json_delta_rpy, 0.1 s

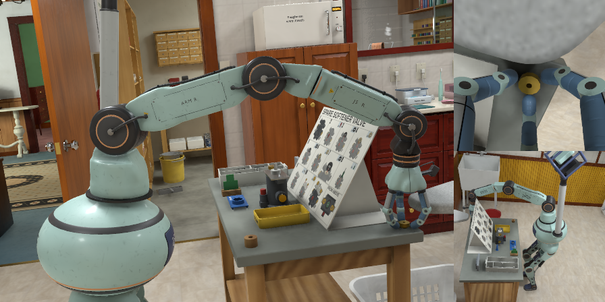R 643 -135 18, 0 9 -100, -26 -96 -9, 32, tips 0 -24 146, 21 11 146, -20 12 146. Base. Camera 100 -1171 449, 11 97 -19, 99 -13 -9

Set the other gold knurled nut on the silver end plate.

{"arm": {"grip": 0.19, "thumb": {"thumb_x": 0.0, "thumb_y": 4.1, "thumb_z": 0.0}, "index": {"index_x": -4.1, "index_y": -1.7, "index_z": 0.1}, "middle": {"middle_x": 4.6, "middle_y": -1.8, "middle_z": -0.3}}}
